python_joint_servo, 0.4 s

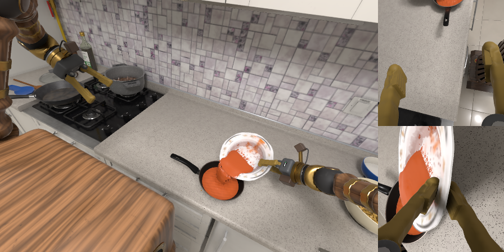R joints 131 51 13 93 23 -35 -59, 539 -304 122, 41 70 -59, 27 -71 -66, 6. L joints 159 -14 -50 122 64 -96 39, 362 267 333, 25 -71 -66, -93 -35 2, 100. Torso joints 451. Camera 36 -207 624, 70 31 -64, 46 -89 7
right.servo_j([2.278, 0.882, 0.228, 1.628, 0.405, -0.617, -1.031])
right.gripper.move(0.006)
left.servo_j([2.770, -0.243, -0.879, 2.123, 1.109, -1.670, 0.681])
left.gripper.move(0.100)
torso.move(0.451)

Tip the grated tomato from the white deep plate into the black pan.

right.servo_j([2.399, 0.988, 0.230, 1.806, 0.346, -0.396, -1.180])
right.gripper.move(0.000)
left.servo_j([2.771, -0.243, -0.880, 2.124, 1.109, -1.670, 0.680])
